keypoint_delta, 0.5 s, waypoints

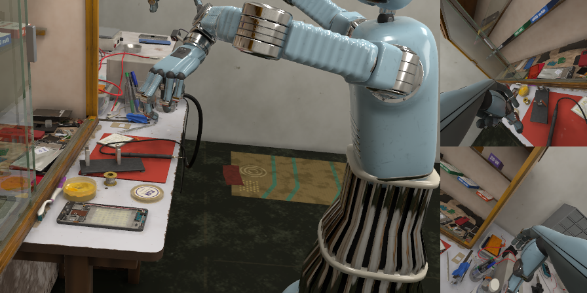R -102 184 1377, 0 100 0, -99 0 10, 108, tips 16 23 126, 25 155 127, 7 155 127, -11 156 122, -28 156 103. L -99 360 1031, 0 100 0, 52 0 86, 39, tips 16 -61 127, 25 -117 127, 7 -117 127, -9 -63 71, -21 -61 63. Camera 497, 4 39 92, 99 -11 0

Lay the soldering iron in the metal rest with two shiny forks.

R500500500501499499501499499 L484526521465500512532500486t500501499i500500500m500500500r500500500l501500500
